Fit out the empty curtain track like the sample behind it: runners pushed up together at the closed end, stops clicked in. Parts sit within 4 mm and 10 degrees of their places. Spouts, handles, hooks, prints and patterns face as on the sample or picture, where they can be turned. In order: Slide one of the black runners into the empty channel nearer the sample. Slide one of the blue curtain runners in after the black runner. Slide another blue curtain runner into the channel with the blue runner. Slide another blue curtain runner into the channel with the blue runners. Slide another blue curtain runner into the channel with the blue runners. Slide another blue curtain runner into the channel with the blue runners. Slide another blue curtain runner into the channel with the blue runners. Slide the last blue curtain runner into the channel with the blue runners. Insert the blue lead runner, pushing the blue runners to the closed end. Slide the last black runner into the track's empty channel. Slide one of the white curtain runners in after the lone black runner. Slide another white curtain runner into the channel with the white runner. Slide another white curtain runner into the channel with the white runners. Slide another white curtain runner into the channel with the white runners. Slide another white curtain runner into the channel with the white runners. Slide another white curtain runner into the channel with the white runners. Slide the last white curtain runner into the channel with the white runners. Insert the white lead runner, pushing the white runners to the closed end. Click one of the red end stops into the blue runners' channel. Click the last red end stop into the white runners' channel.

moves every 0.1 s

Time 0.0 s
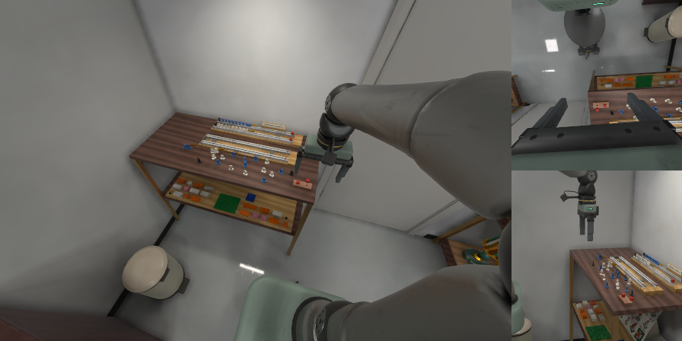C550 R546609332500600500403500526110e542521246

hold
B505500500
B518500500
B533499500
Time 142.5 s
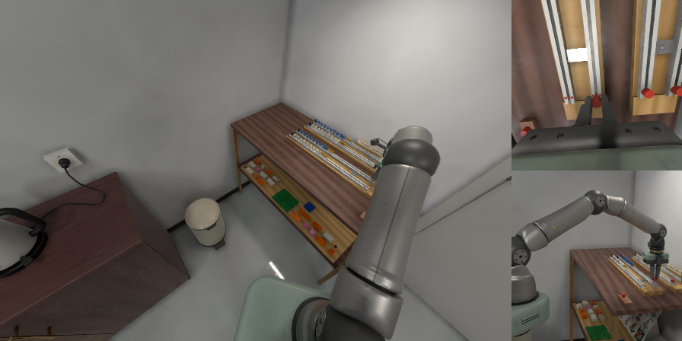C550 R640670381500600500578500563016e586576317

R500508500
R500510500
R500509500
R500507500
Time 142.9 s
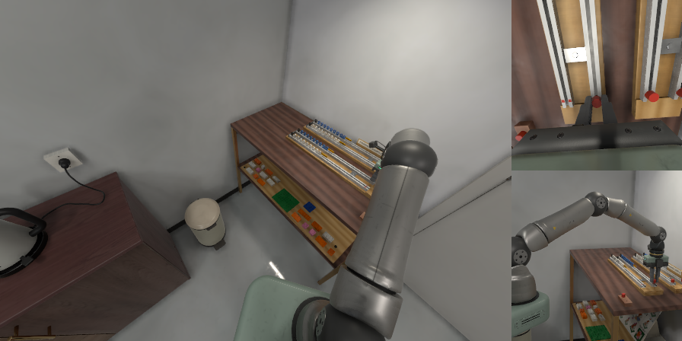C550 R640673381500600500578500563016e587578318

hold
hold
hold
R500505500
R500508500
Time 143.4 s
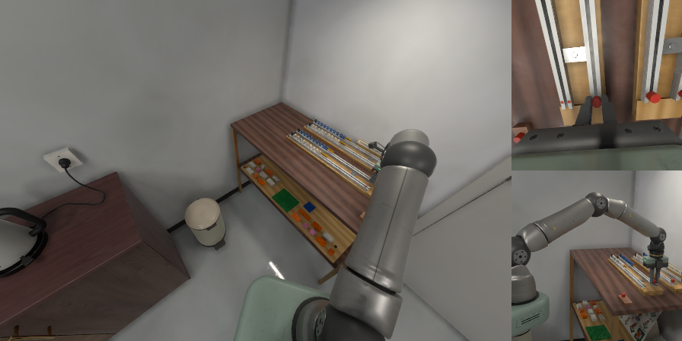C550 R640674381500600500578500563016e587578318

R500511500
R500514500
hold
hold
R500518500
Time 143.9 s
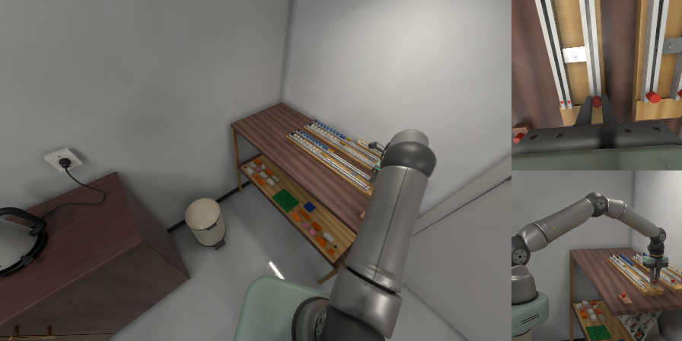C550 R640674381500600501578499563016e587578318

R500521500
hold
hold
R500523500
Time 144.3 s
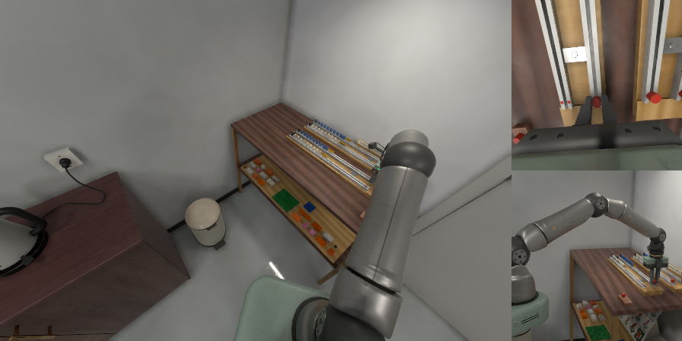C550 R640674382500600501578499563016e587579319

R500525500
R500526500
hold
hold
R500512500
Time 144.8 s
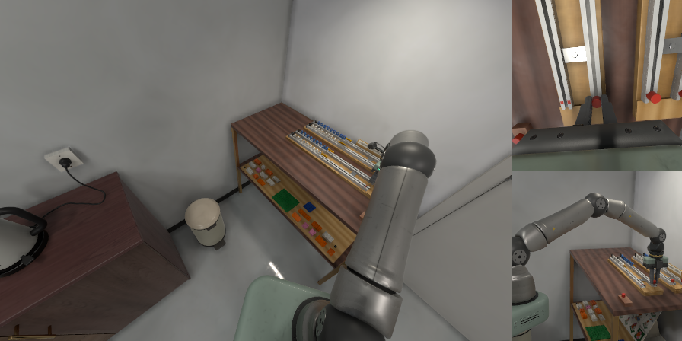C550 R640674382500600501578499563016e588579319

R500500500
R500498500
R500497500
hold
hold
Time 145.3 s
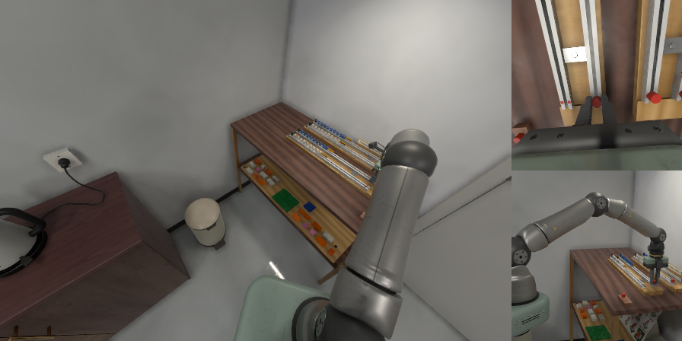C550 R640674381500600500578500563016e586578317

R500499500
R500500500
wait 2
R500500500499500500517
hold
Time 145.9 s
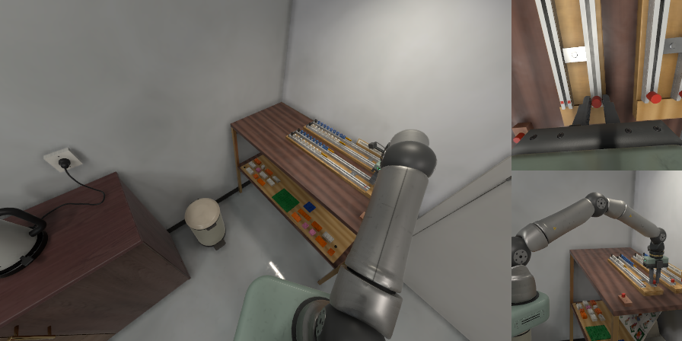C550 R640674381500600500578500563033e587578318

hold
R500501500500500500500
hold
hold
R500489499
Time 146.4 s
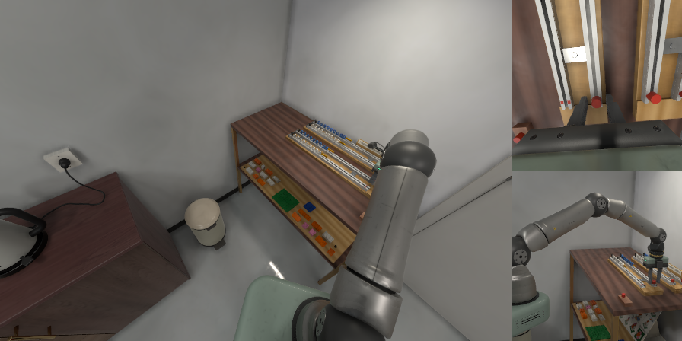C550 R640674381500600500578500563033e587578318

R498478496
R490478481
R482486465
R478495455
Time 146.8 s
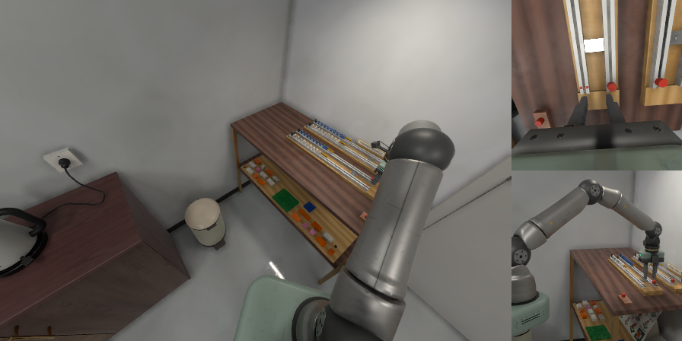C550 R635666370500600500578500563033e582566313

R476503452
R475506451
R475506450
R475506450
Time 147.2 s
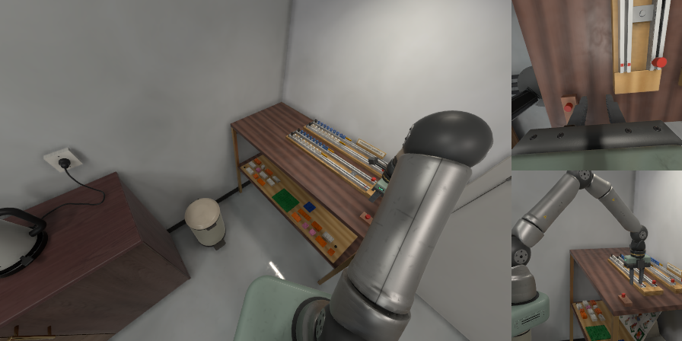C550 R624668348500600500578500563033e576550302

R476507453e493477477
R481509464
R488510476
R494507489
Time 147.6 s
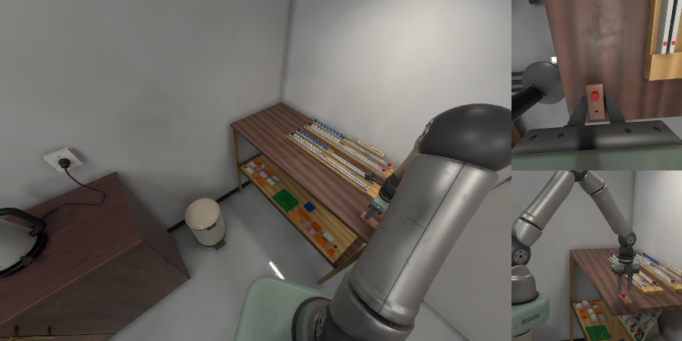C550 R617672334500600500578500563033e574544295

R498502496
hold
hold
R500510501
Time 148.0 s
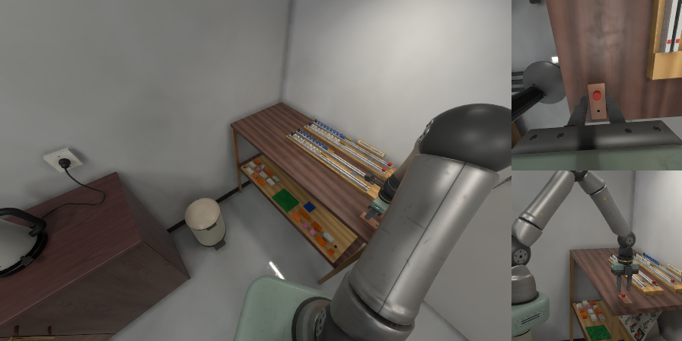C550 R617672334500600500578500563033e574543295

R500519501
R501516500
R501507500
R500502500
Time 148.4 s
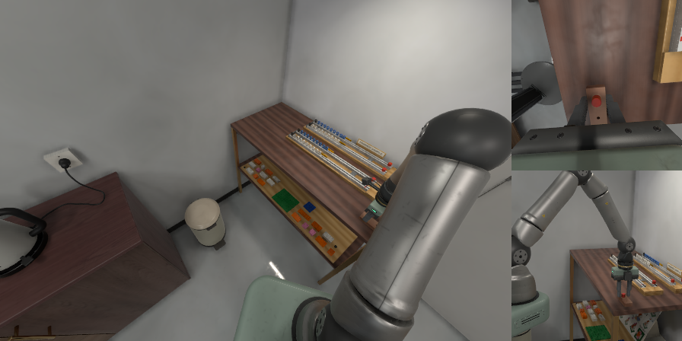C550 R617678334500600500578500562033e576547298

hold
R500500500500500500467
hold
hold
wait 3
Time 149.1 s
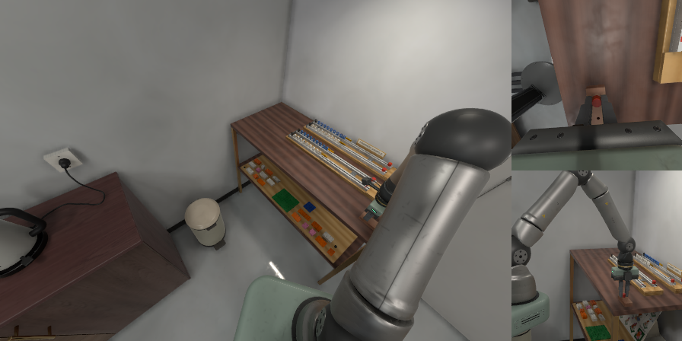C550 R617678334500600500578500562016e576547298

R500491500
R500480502
R504472513
R509470527
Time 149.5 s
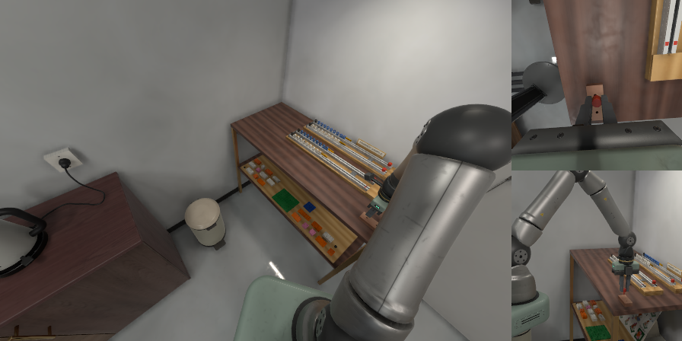C550 R617670337500600500578500563016e574544296

R512473536
R513477541
R514479543
R514480544
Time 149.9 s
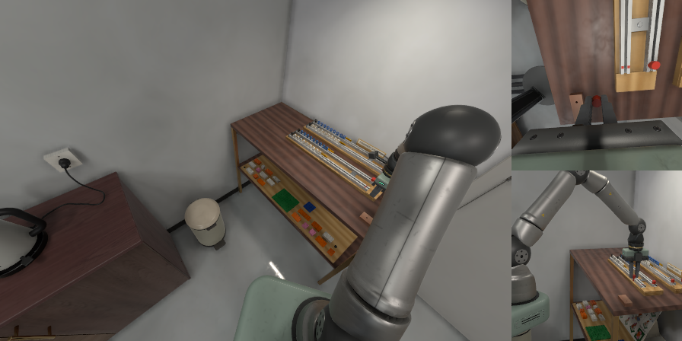C550 R623659354500600499578501562016e573548301

R514482542
R512486538
R509498527
R505511516
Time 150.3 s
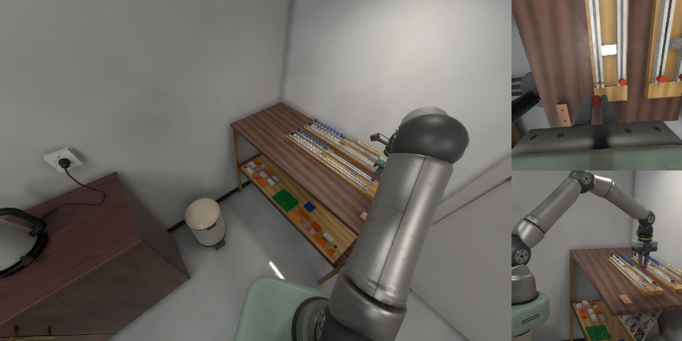C550 R628654370500600499578501562016e575556308

R502518507
R501520502
R500520500
R500521499
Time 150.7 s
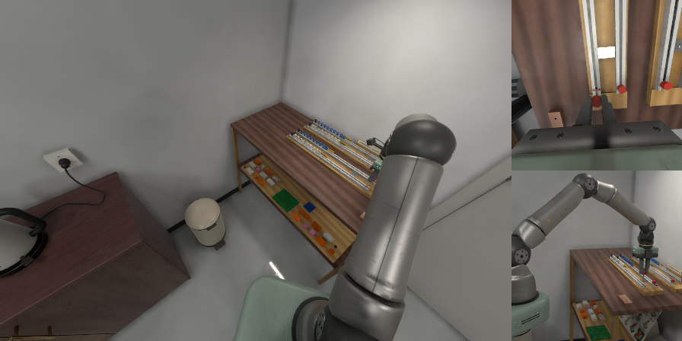C550 R628663372500600500578500562016e577560311

R500519499
R500516500
R500509500
hold
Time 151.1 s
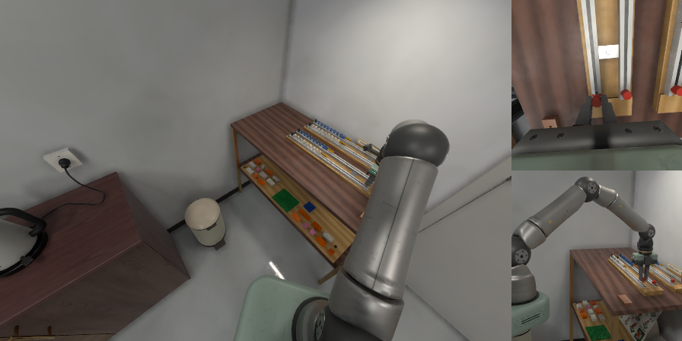C550 R628669371500600500578500562016e578563313

hold
hold
R500502500
R500504500
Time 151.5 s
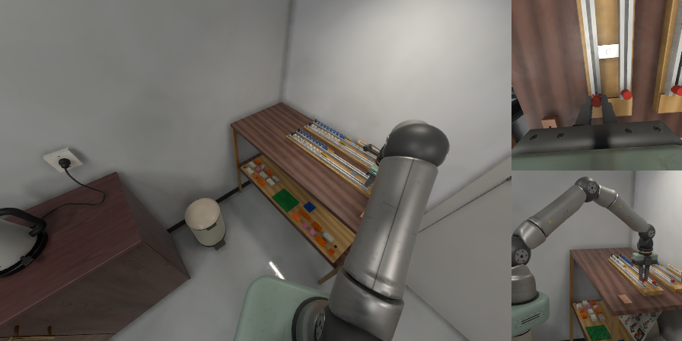C550 R628670371500600500578500562016e578563313

R499508500
R500510500
R500509500e505504500
R500507500
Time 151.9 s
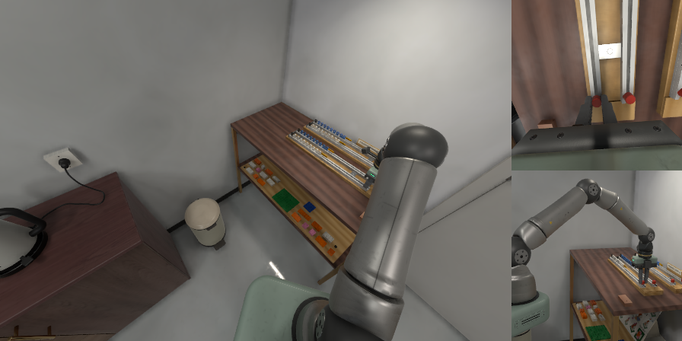C550 R628673371500600500578500562016e579565314

hold
hold
R500505500
R500508500
R500511500
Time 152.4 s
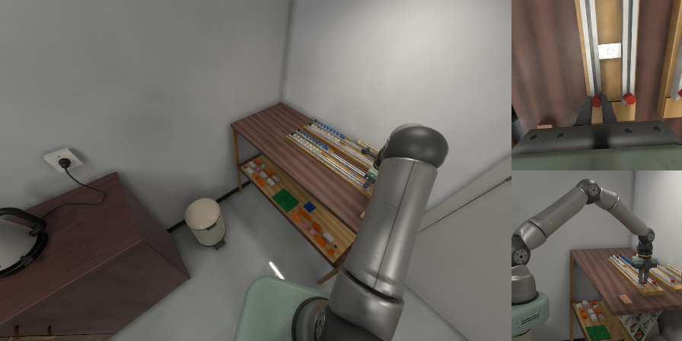C550 R628674372500600500578500562016e580565314

R500514500
hold
hold
R500518500
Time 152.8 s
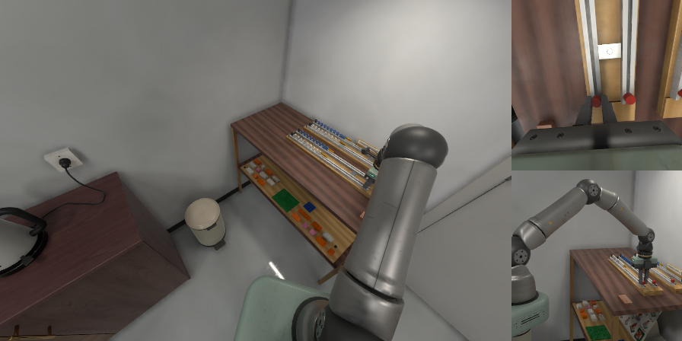C550 R629674372500600500578500562016e580566314

R500521500
hold
hold
R500509500
R500500500
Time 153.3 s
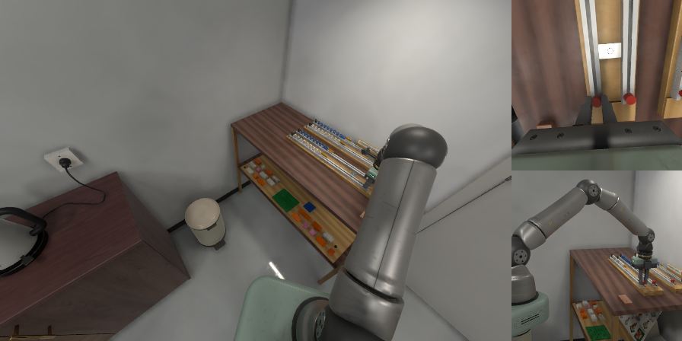C550 R629674372500600500578500562016e580566314

R500497500
hold
hold
R500498500
R500500500
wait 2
